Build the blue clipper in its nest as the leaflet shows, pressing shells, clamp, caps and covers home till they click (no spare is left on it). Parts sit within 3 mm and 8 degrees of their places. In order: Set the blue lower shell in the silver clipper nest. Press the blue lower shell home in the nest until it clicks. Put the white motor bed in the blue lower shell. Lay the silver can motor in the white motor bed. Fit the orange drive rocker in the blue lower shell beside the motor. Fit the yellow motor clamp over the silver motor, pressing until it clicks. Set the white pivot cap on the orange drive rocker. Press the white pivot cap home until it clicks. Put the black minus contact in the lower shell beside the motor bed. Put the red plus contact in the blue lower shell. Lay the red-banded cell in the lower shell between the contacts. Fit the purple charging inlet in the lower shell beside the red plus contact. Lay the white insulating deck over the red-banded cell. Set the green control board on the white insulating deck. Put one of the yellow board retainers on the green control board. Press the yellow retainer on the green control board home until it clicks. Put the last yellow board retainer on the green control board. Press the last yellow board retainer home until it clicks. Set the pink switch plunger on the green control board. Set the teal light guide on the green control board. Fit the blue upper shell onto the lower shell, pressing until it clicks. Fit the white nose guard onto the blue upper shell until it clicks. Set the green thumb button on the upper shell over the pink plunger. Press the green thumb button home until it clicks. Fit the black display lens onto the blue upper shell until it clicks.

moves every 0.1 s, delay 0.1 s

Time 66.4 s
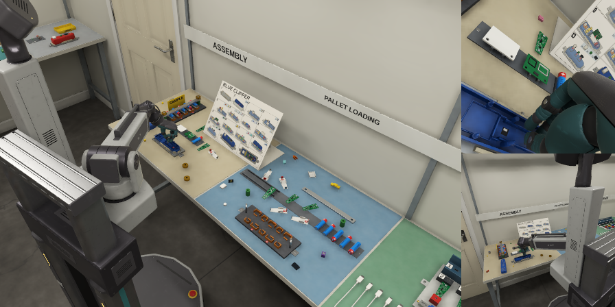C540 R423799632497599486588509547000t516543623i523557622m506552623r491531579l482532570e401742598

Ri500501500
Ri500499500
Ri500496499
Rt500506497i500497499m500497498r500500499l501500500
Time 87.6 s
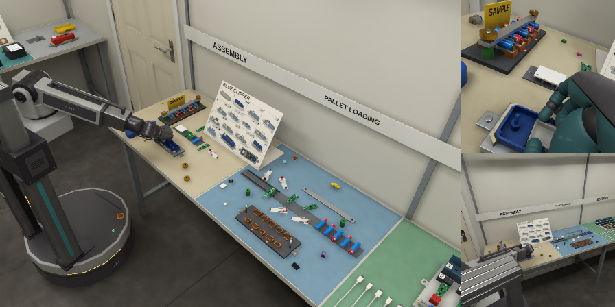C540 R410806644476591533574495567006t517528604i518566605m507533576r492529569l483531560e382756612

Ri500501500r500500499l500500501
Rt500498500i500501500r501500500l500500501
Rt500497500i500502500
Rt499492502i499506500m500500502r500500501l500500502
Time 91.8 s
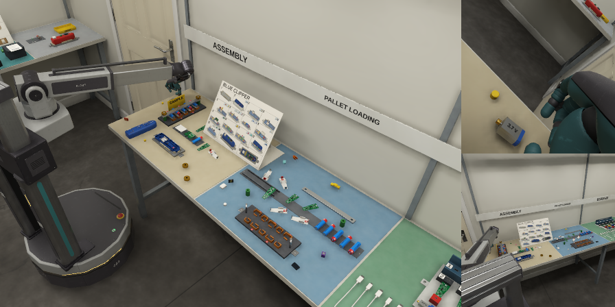C540 R416798742500600499421500561016t517523604i517572605m506536587r492531578l482532570e419744717

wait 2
R498504499
R495510497500501500500
R490515494500503500500
R487518491500504500500
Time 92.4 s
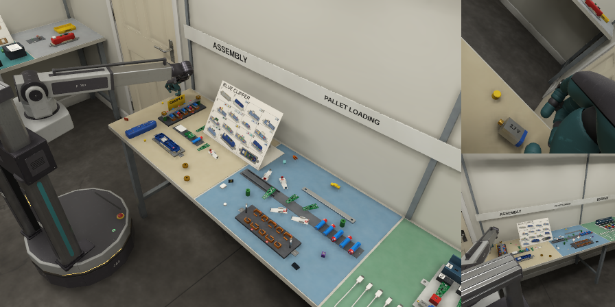C540 R415801741500600499422500562016t517523604i517572605m506536587r492531578l482532570e417747715

R489518493
R493516496500501500500
R497515498
R499514499t500501500i500499500
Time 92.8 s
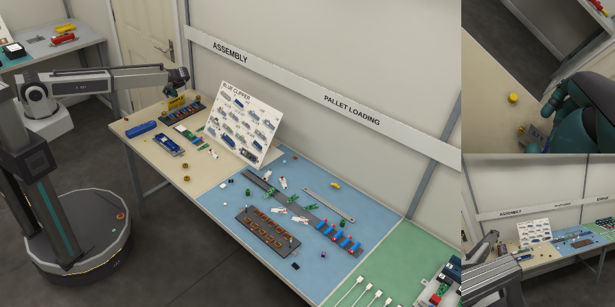C540 R411808738500600500424500565016t517523604i517572605m506536587r492531578l482532570e413753712

R500508500i499500500
Rt500503499i500497499m500500499r500500499l501500500
Rt500501500i500499500m500501500r499500500l500501501
Rm500501500
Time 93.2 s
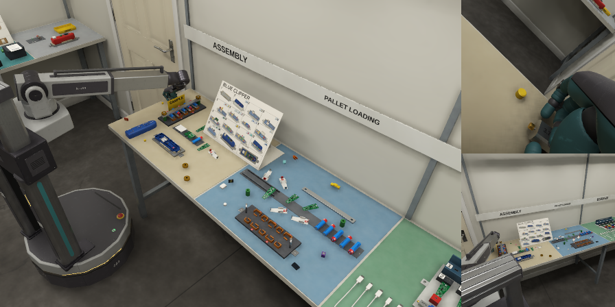C540 R411811738500600499424500565014t517525604i517571605m506537586r491531578l481532570e413755712

Rt500503499i500497499m500500499r500500499l501500499
Rt500501500i500499500m500500501r501500500l501500500
Ri500499500m500499500
Rt501503499i501496499m500499498r500499498l501500499
Rt500499500i500500501m500500501r499500500l500500501
Rt500502500i500497500m500500499r500500498l500500499
Rt500500501i500500501m500501502r500500501l500500501
Ri500499500m500501501
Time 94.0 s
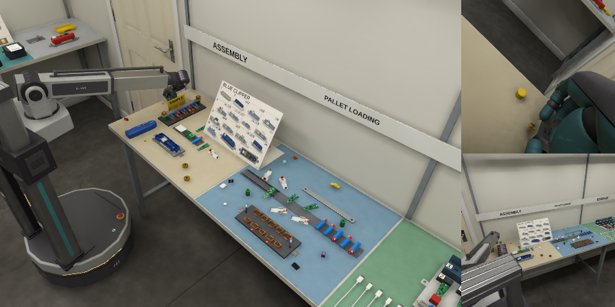C540 R411811738500600499424500565009t517528604i518568605m506536586r492531578l482532570e413755712

Rt501504499i501496498m500500499r500499498l501500499
Rt500502500i500497500m500500501r499500500l500501501
Rt500504500i500496500
Rt500499500i500500501m500500501r500501501
Rt500502499i500497499m500500498r500500498l501500499
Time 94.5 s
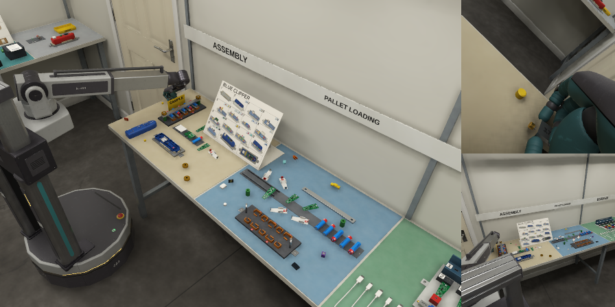C540 R411811738500600499424500565006t517529604i518565605m506536587r491532578l481533570e413755712

Rt501506498i501494497m500498496r501499496l502499496
Rt501507497i501493496m500498496
Rm500498496r500499496l502499496
Rt501509497i502492497m500498496r500499496l502500496
Rm500498496r500499496l501500496
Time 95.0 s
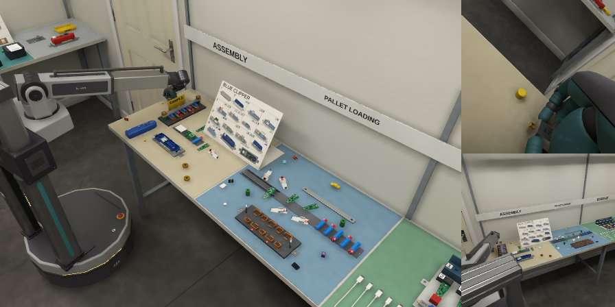C540 R411811738500600499424500565004t518530604i518564604m506534582r492530574l483531566e413755712

Ri501493497m500499496r500499496l501499496
Rt501509496m500499496r500499496l500499496
R501500501m500499496r500499496l500500496
R501492501i501493497m500499496r500499496
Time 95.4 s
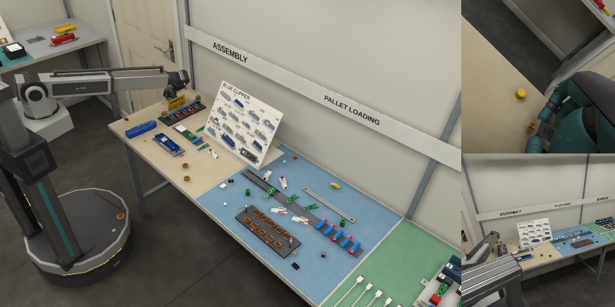C540 R411811738500600499424500565002t517530605i518563604m507532577r492529570l483530560e413755712

R500481499500501500500m500499496r500499496l500500498
R496467495500505500500
R491459489500511500500t501509495m500500497r500500497
R485459479500520500500
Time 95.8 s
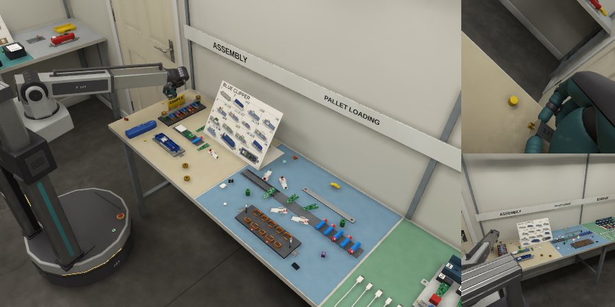C540 R410801737500600499427500568002t518530605i518563604m507531573r492528566l483531557e410744708

R480465470499527501500
R478473463499533502500m500501498r500501498
R480479459499535502500
R485483455499535502500
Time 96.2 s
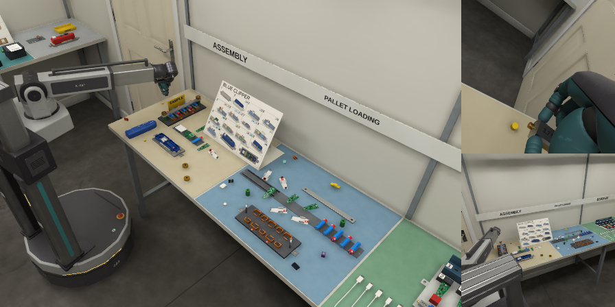C540 R402787723498600499461500592002t518531605i518563604m507532571r492529565l483531557e392733687

R491486452499535502500
R500486448499533503500
R508486446499530503500
R515489444499526503500t500509494i501494498r500500498
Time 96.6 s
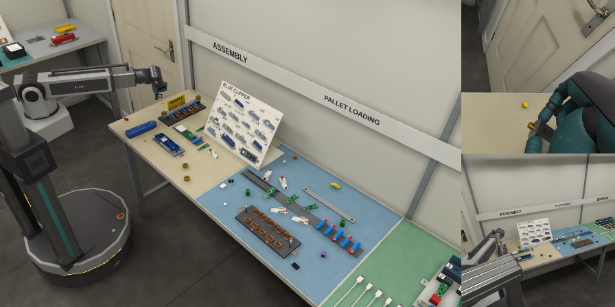C540 R400780702494600500510501599002t518531605i518563604m507532570r492529565l483531557e380728664

R518493441499524503500
R518498439499523503500
R515502438499522503500
R511508438499521503500
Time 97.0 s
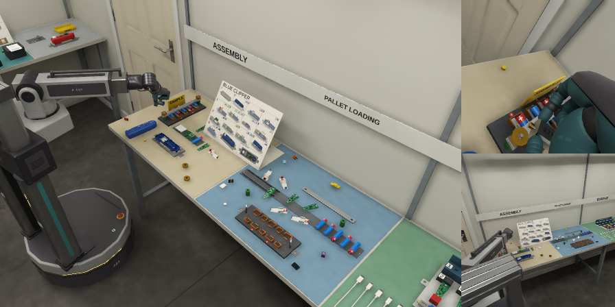C540 R407778677490599503545502589002t517531604i518564605m507532570r492529564l483531557e378726644

R508513439500521503500
R506522443500519503500
R504530450499517502500
R503537465499512501500
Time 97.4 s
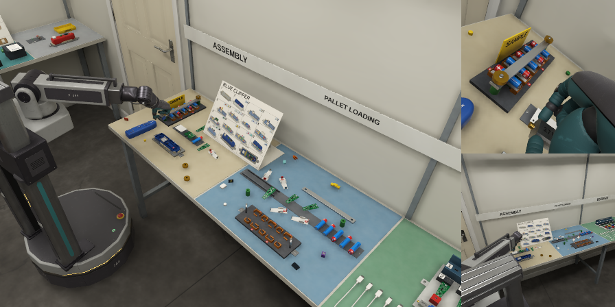C540 R410785652487599508569503572002t517531604i518564605m507532570r492529564l483531557e375733626

R502540479499507501500
R501535491
R501526498
R501514500
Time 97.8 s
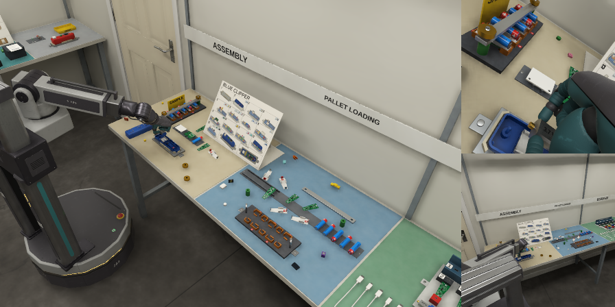C540 R411799644486599509575505565002t517531604i518565605m507532570r492529564l483531557e375744622

R500505501
hold
hold
hold
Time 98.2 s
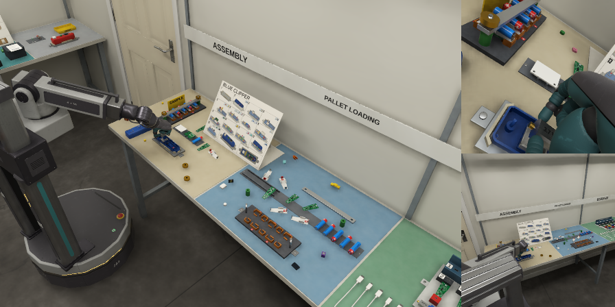C540 R411802643486599508575505566002t517531604i518565605m507532570r492529564l483531557e375745622

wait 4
R500502502501501498500
R500504502503502496500
R499504501503502496500
R499503500
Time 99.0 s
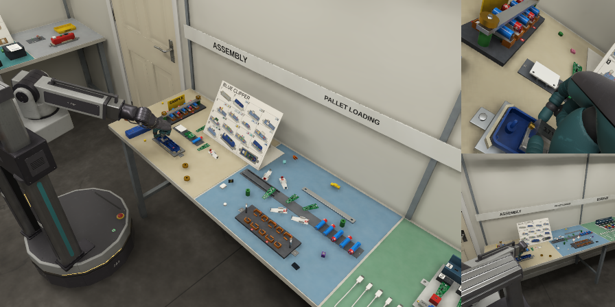C540 R411803644490599511576500564002t517531604i518565605m507532570r492529564l483531557e373747621

R500503501
R501504501
R501505501
R500506501
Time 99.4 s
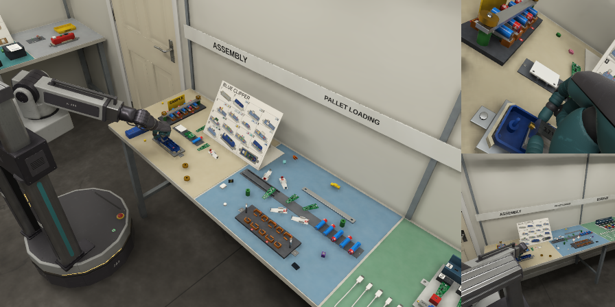C540 R411804644491599512577499564002t517531604i518565605m507532570r492529564l483531557e373748621

R501505500
R502503499
R502501499
R501500500
